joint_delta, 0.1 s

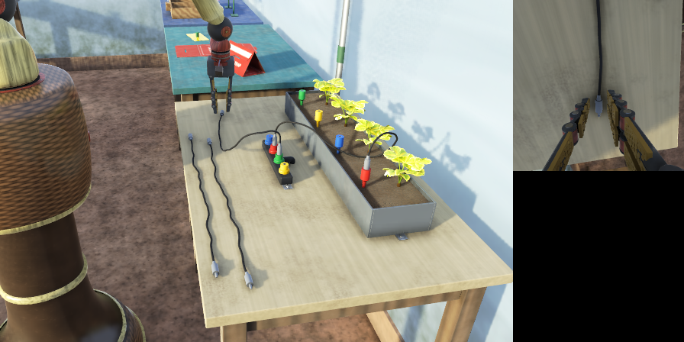R joints -8 56 9 83 8 29 -59, 698 109 42, 4 7 -100, -86 50 0, 30. Torso joints 361. Base. Camera -36 -1260 670, 47 73 -50, 84 -54 2

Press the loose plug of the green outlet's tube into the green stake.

R500500500500500500499500 B500500500
